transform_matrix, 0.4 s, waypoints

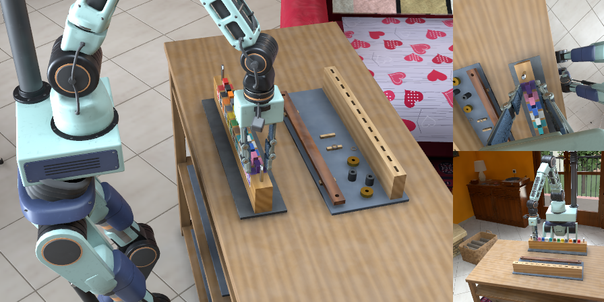R 394 -135 113, 0 0 -100, -100 2 0, 34. Base. Camera 57 -1341 1169, 17 76 -63, 97 -23 -1
matrix: -0.016 -1.000 0.004 0.394 -1.000 0.016 0.003 -0.135 -0.003 -0.004 -1.000 0.113; gripper: 0.034
base: 0.000 0.000 0.000

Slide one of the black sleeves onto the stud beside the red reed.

matrix: 0.019 -1.000 0.006 0.420 -1.000 -0.019 0.003 -0.135 -0.003 -0.006 -1.000 0.171
